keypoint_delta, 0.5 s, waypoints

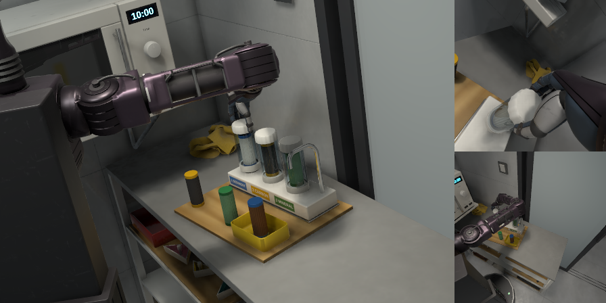R -82 660 1615, 1 100 -1, -52 1 85, 50, tips 11 8 104, 18 71 105, 3 70 105, -11 64 102, -24 66 92. Base. Camera 845, -8 41 91, 98 18 0

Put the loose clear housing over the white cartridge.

R500500500446501507551499493t502514499i500491499m500494499r500500500l500501500 B500500500
